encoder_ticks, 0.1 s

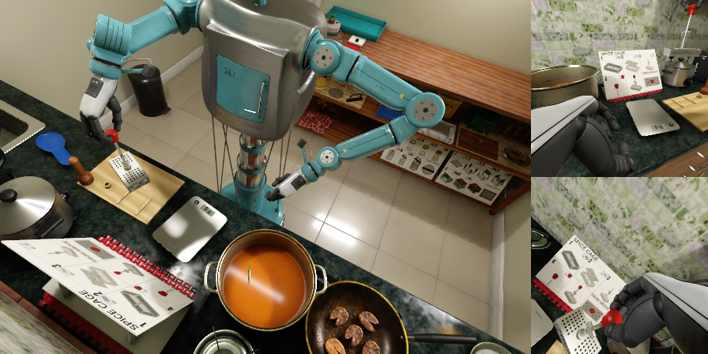R joints 79 22 -50 97 45 -105 50, 539 -117 1294, 1 0 -100, 100 2 1, 21, tips 15 27 124, 25 62 125, 6 64 126. L joints 28 87 -77 130 -17 -13 130, 307 236 1034, 1 -64 -77, -100 -1 0, 12, tips 18 -28 107, 17 -66 108, 6 -44 74. Torso joints 479. Base. Camera 828 434 1841, -55 -23 -80, -49 87 9
2941,2301,1475,3150,2554,857,2622,21,15,27,124,25,62,125,6,64,126,2372,3042,1174,3532,1858,1895,3532,12,18,-28,107,17,-66,108,6,-44,74,479,0,0,2048

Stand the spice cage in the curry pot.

2944,2299,1475,3147,2555,856,2621,6,19,60,111,22,47,119,5,47,118,2372,3041,1174,3531,1859,1896,3531,12,17,-28,106,17,-66,108,6,-44,75,479,0,61,2048
